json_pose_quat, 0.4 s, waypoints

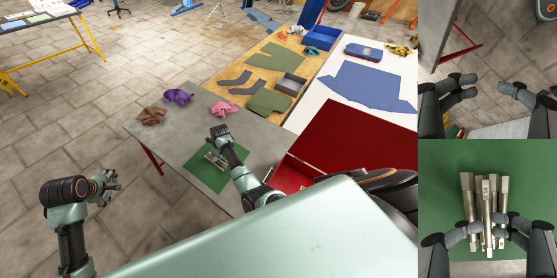R 488 -210 885, 0 0 -100, 51 -86 0, 10, tips 0 -14 129, 12 13 131, -12 13 130. L 441 267 1042, 37 0 -93, -87 34 -35, 27, tips 0 23 130, 12 -22 131, -12 -22 131. Base. Head -20 54. Camera 122 -25 1648, 54 -20 -81, -34 -94 0
{"right": {"position": [0.488, -0.210, 0.885], "rotation": [0.002, 0.965, 0.263, 0.000], "gripper": 0.010, "thumb": [0.000, -0.014, 0.129], "index": [0.012, 0.013, 0.131], "middle": [-0.012, 0.013, 0.130]}, "left": {"position": [0.441, 0.267, 1.042], "rotation": [0.155, -0.562, 0.805, -0.110], "gripper": 0.027, "thumb": [0.000, 0.023, 0.130], "index": [0.012, -0.022, 0.131], "middle": [-0.012, -0.022, 0.131]}, "base": [0.000, 0.000, 0.000], "head": [-0.352, 0.950]}

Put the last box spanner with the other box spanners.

{"right": {"position": [0.490, -0.210, 0.879], "rotation": [0.002, 0.966, 0.259, -0.001], "gripper": 0.000, "thumb": [0.000, -0.010, 0.128], "index": [0.012, 0.010, 0.130], "middle": [-0.012, 0.011, 0.129]}, "left": {"gripper": 0.028}, "head": [-0.354, 0.949]}
